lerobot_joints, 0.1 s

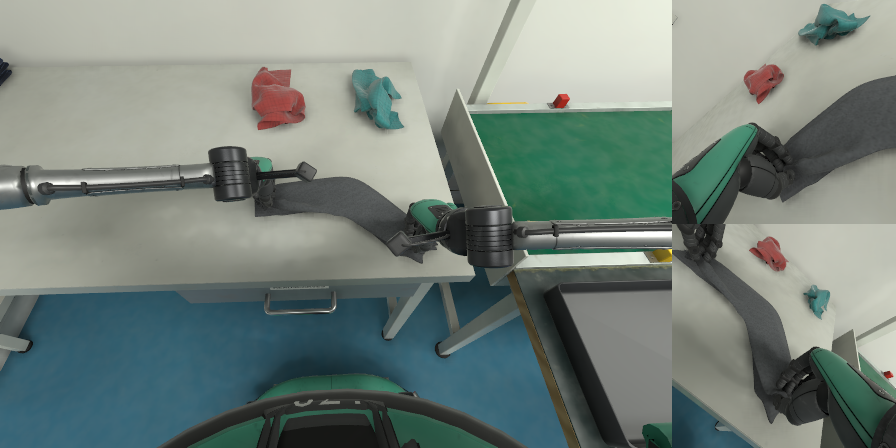R joints 83 64 -116 131 19 -59 88, 391 -171 803, -1 0 -100, 100 10 -1, 9, tips 15 37 124, 20 60 125, 4 61 125, -13 62 122, -30 65 111. L joints 81 42 -105 106 31 -63 88, 508 114 803, 1 1 -100, -100 -5 -1, 5, tips 16 -38 124, 22 -58 126, 3 -58 125, -13 -61 123, -29 -63 111. Torso joints 267. Base. Head -3 52. Camera 117 -4 1307, 54 -3 -84, -5 -100 1
{"right_j1.pos": 83.4, "right_j2.pos": 64.3, "right_j3.pos": -116.0, "right_j4.pos": 130.7, "right_j5.pos": 19.1, "right_j6.pos": -58.8, "right_j7.pos": 87.8, "right_grip.pos": 9, "right_thumb_x.pos": 15.1, "right_thumb_y.pos": 37.0, "right_thumb_z.pos": 123.6, "right_index_x.pos": 20.4, "right_index_y.pos": 60.3, "right_index_z.pos": 125.4, "right_middle_x.pos": 3.8, "right_middle_y.pos": 61.3, "right_middle_z.pos": 125.0, "right_ring_x.pos": -13.0, "right_ring_y.pos": 61.7, "right_ring_z.pos": 122.2, "right_little_x.pos": -29.6, "right_little_y.pos": 64.8, "right_little_z.pos": 110.5, "left_j1.pos": 80.6, "left_j2.pos": 42.3, "left_j3.pos": -104.6, "left_j4.pos": 106.2, "left_j5.pos": 30.8, "left_j6.pos": -63.3, "left_j7.pos": 88.1, "left_grip.pos": 5, "left_thumb_x.pos": 15.6, "left_thumb_y.pos": -38.3, "left_thumb_z.pos": 123.8, "left_index_x.pos": 22.1, "left_index_y.pos": -58.4, "left_index_z.pos": 125.9, "left_middle_x.pos": 3.4, "left_middle_y.pos": -58.4, "left_middle_z.pos": 125.0, "left_ring_x.pos": -13.2, "left_ring_y.pos": -61.2, "left_ring_z.pos": 122.8, "left_little_x.pos": -29.5, "left_little_y.pos": -62.9, "left_little_z.pos": 110.5, "t1.pos": 267.2, "forward.pos": 0.0, "left.pos": 0.0, "turn_left.pos": 0.0, "pan.pos": -2.9, "tilt.pos": 51.6}

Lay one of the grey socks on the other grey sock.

{"right_j1.pos": 83.1, "right_j2.pos": 64.4, "right_j3.pos": -116.1, "right_j4.pos": 131.0, "right_j5.pos": 18.8, "right_j6.pos": -59.0, "right_j7.pos": 88.0, "right_grip.pos": 46, "right_thumb_x.pos": 14.7, "right_thumb_y.pos": 16.5, "right_thumb_z.pos": 124.5, "right_index_x.pos": 21.4, "right_index_y.pos": 76.2, "right_index_z.pos": 125.5, "right_middle_x.pos": 3.8, "right_middle_y.pos": 74.1, "right_middle_z.pos": 124.9, "right_ring_x.pos": -12.4, "right_ring_y.pos": 73.7, "right_ring_z.pos": 121.9, "right_little_x.pos": -27.9, "right_little_y.pos": 75.9, "right_little_z.pos": 109.4, "left_j1.pos": 80.6, "left_j2.pos": 42.6, "left_j3.pos": -104.6, "left_j4.pos": 106.9, "left_j5.pos": 30.7, "left_j6.pos": -63.7, "left_j7.pos": 88.3, "left_grip.pos": 40, "left_thumb_x.pos": 14.7, "left_thumb_y.pos": -18.7, "left_thumb_z.pos": 124.5, "left_index_x.pos": 20.5, "left_index_y.pos": -72.7, "left_index_z.pos": 125.4, "left_middle_x.pos": 4.4, "left_middle_y.pos": -72.1, "left_middle_z.pos": 125.0, "left_ring_x.pos": -12.9, "left_ring_y.pos": -71.3, "left_ring_z.pos": 122.1, "left_little_x.pos": -28.0, "left_little_y.pos": -73.2, "left_little_z.pos": 109.4, "t1.pos": 267.2, "forward.pos": 0.0, "left.pos": 0.0, "turn_left.pos": 0.0, "pan.pos": -3.0, "tilt.pos": 51.6}
